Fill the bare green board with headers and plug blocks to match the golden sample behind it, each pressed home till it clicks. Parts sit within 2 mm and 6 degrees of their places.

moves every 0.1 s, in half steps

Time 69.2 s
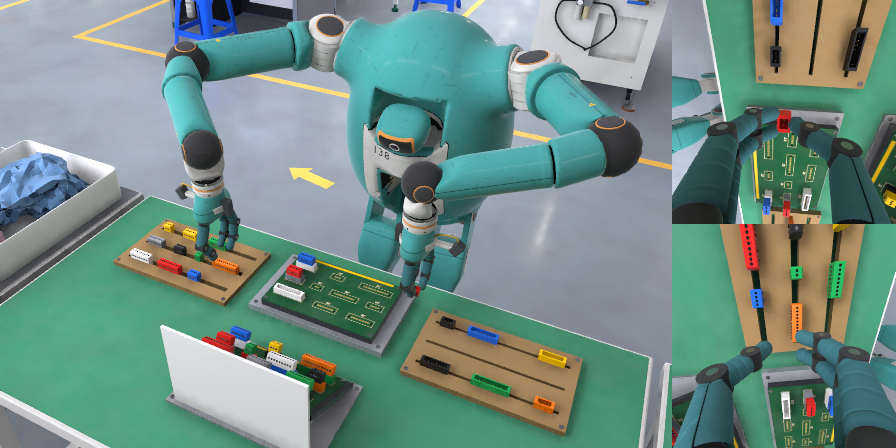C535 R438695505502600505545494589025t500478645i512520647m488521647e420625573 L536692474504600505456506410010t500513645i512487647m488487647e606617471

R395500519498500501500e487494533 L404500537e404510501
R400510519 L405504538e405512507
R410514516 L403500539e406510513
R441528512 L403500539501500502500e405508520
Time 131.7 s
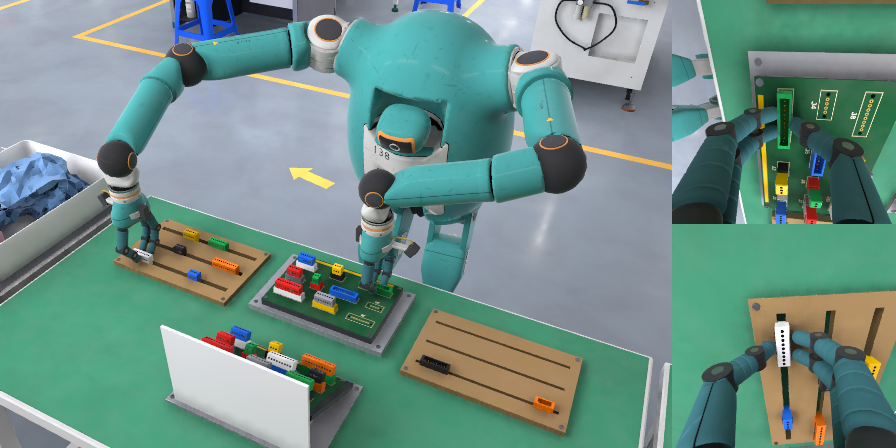C535 R395709518502600504545496589016t500483646i512516647m488516647e417630584 L522706489504600506454507412009t500514645i512487646m488488646e589625471

Rt500506500i500494500m500495500 L503520501
Rt500501500i500494500m500495500 L501520502i500511496m500514495
Rt500504498i500496498m500497499
Rt500511495i500492496m500493497
Rt500517492i500489495m500490495
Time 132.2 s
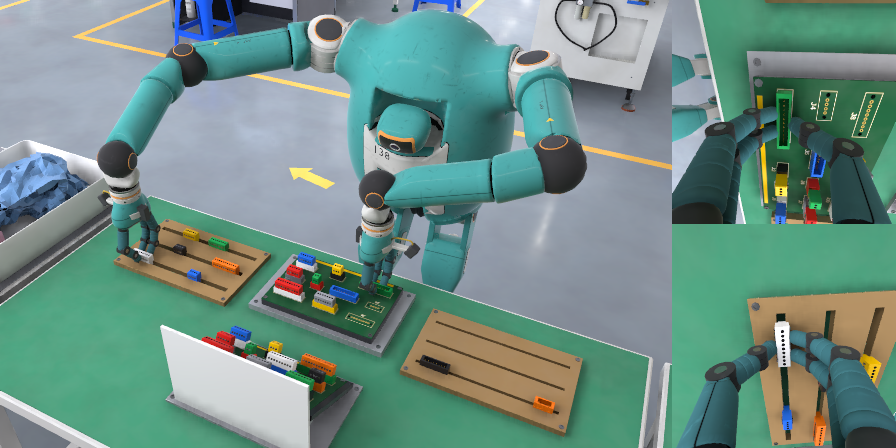C535 R395709518502600504545495589011t500485646i512513647m488513647e417630584 L522706489503600506454507412009t500513644i512486646m488487646e589625471

Rt500518492i500488495m500489495
hold
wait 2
Ri500487495
R496498497
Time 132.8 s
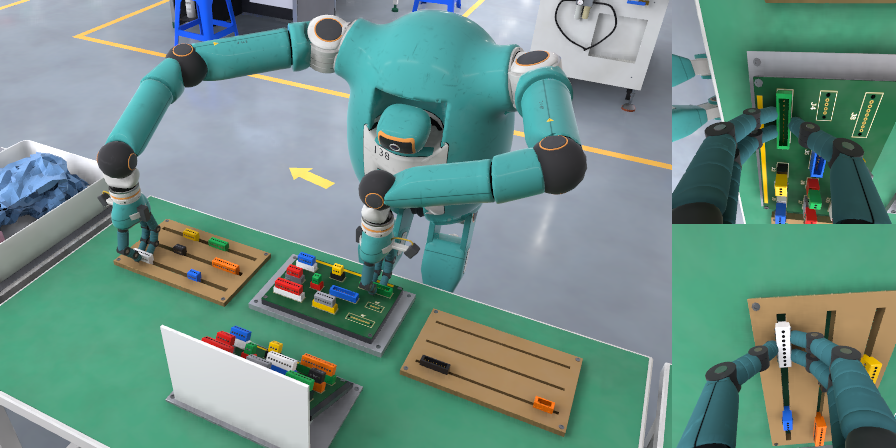C535 R395709518502600504545495589010t500486645i512513647m488513646e417630584 L522706489504600506454507412009t500513644i512486646m488487646e589625471

hold
hold
hold
R499486498 L501510502t500493497i500506498m500507498
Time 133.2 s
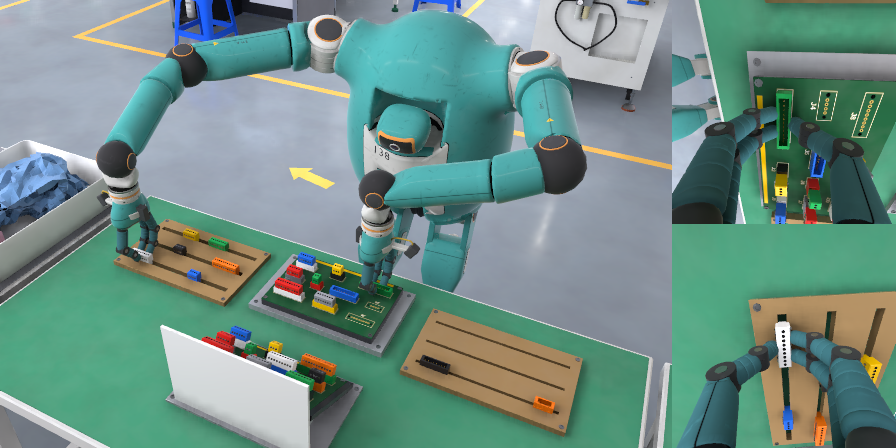C535 R395709518502600504545495589010t500486645i512513647m488513646e417630583 L522706489504600506454507412009t500513644i512486646m488487646e589625471

R499468498 L501502502t500500499i500501500m500501500
R499444498 L501502502t500501500i500498500m500498500
R508430498 L501500502t500502500i500497500m500497500
R537436488 L501488502t500503500i500496500m500496500
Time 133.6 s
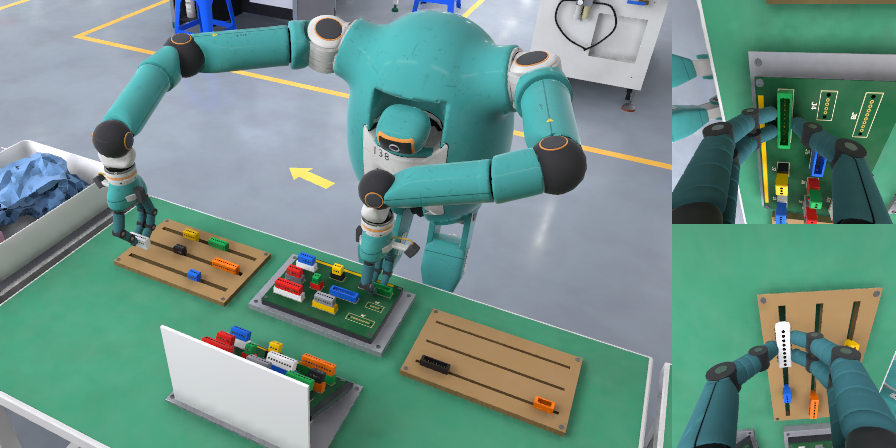C535 R396696517502600504545496589010t500487645i512513647m488513646e416625586 L522706489504600506454507412015t500516645i512484646m488485646e589625471

R568456480502500499500e504472494 L502472499t500505500i500495500m500494500
R588478474 L512456487t500505500
R597494470502500499500 L525446474t500504501m500496500
R599506471 L548464454500500500500
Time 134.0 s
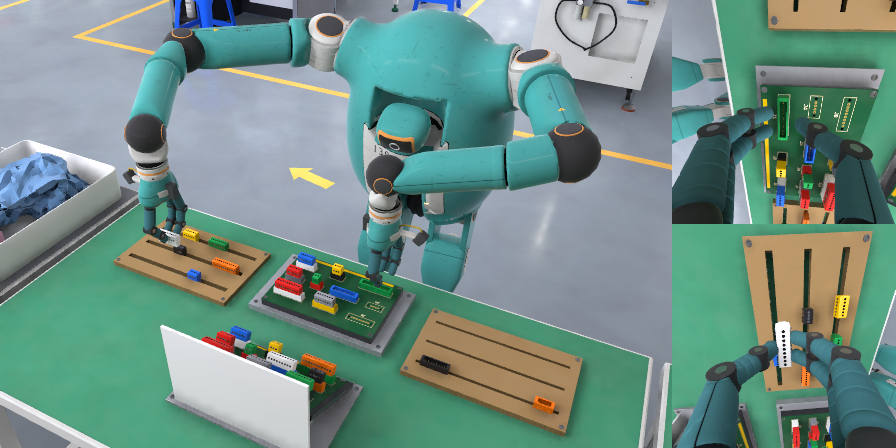C535 R416692512502600505545495589010t500487645i512513647m488513646e417622583 L526696485504600506454507412025t500521645i512480646m488480646e593620471

R600500468 L565482434i500499501
R598500469 L573496428
R598502469502500499500e515502454 L573502426
R598502469e520502450 L573502426500498500500e566490507
